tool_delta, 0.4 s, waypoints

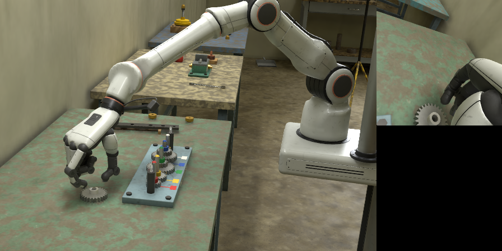R -210 596 1262, 2 100 -8, -68 -5 -73, 28, tips 24 32 154, 23 101 156, 9 62 105, -14 57 94, -30 55 85. Base. Camera 628, 2 32 95, 100 -5 0

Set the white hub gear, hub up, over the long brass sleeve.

R500502503500499500501t500500500i500500500m500500500r500500500l500500500 B500500500
